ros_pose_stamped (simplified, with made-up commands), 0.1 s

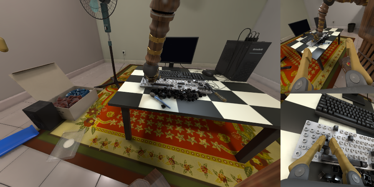R 582 -431 448, 57 -57 -59, -71 -71 1, 12. L 453 104 691, -20 -97 -12, -98 19 12, 100. Camera 139 -48 700, 71 -46 -53, -54 -84 0
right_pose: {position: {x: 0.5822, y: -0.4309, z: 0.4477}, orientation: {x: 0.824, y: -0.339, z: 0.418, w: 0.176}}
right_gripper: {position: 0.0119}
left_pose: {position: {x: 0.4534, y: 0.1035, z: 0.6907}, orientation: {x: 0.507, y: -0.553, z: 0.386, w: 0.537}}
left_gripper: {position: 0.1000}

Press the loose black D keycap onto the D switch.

right_pose: {position: {x: 0.5825, y: -0.4304, z: 0.4509}, orientation: {x: 0.824, y: -0.339, z: 0.418, w: 0.175}}
right_gripper: {position: 0.0079}
left_pose: {position: {x: 0.4533, y: 0.1036, z: 0.6909}, orientation: {x: 0.507, y: -0.552, z: 0.386, w: 0.537}}
